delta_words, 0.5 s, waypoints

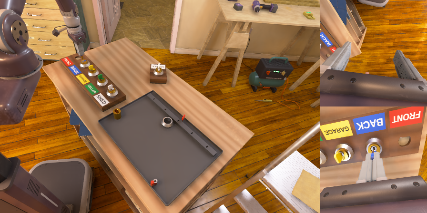R -386 626 904, 0 100 0, -67 0 74, 5. L -673 455 715, 0 100 0, -99 0 -12, 94. Base. Camera 1555, 6 76 65, 100 -7 0

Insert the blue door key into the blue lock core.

R left 1 down 8 away 1 tipaway 0 close 4 L right 0 tipaway 0 B500500500
